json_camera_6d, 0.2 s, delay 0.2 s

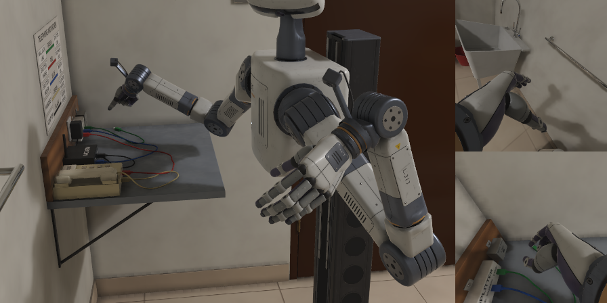R -428 -172 2170, -66 66 36, 16 -35 92, 14, tips 15 27 124, 15 68 125, 7 43 74, -10 40 66, -21 39 60. L 72 60 974, -77 47 43, 24 -42 88, 96, tips 15 12 123, 21 -106 124, 4 -106 125, -13 -107 122, -28 -104 102. Base. Camera 1499, -2 -94 -35
{"right": {"position": [-0.428, -0.172, 2.170], "rotation": [-0.738, -0.663, -0.126, 0.155, -0.348, 0.924], "gripper": 0.014, "thumb": [0.015, 0.027, 0.124], "index": [0.015, 0.068, 0.125], "middle": [0.007, 0.043, 0.074], "ring": [-0.010, 0.040, 0.066], "little": [-0.021, 0.039, 0.060]}, "left": {"position": [0.072, 0.060, 0.974], "rotation": [-0.591, -0.778, -0.213, 0.236, -0.419, 0.877], "gripper": 0.096, "thumb": [0.015, 0.012, 0.123], "index": [0.021, -0.106, 0.124], "middle": [0.004, -0.106, 0.125], "ring": [-0.013, -0.107, 0.122], "little": [-0.028, -0.104, 0.102]}, "base": [0.000, 0.000, 0.000]}

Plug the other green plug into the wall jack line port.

{"right": {"position": [-0.412, -0.134, 2.224], "rotation": [-0.682, -0.730, 0.047, 0.407, -0.325, 0.854], "gripper": 0.014, "thumb": [0.015, 0.026, 0.124], "index": [0.015, 0.067, 0.125], "middle": [0.007, 0.043, 0.074], "ring": [-0.010, 0.041, 0.065], "little": [-0.021, 0.039, 0.059]}, "left": {"position": [0.072, 0.061, 0.974], "rotation": [-0.591, -0.778, -0.213, 0.236, -0.419, 0.877], "gripper": 0.096, "thumb": [0.015, 0.012, 0.123], "index": [0.021, -0.106, 0.124], "middle": [0.004, -0.106, 0.125], "ring": [-0.013, -0.107, 0.122], "little": [-0.028, -0.104, 0.102]}, "base": [0.000, 0.000, 0.000]}
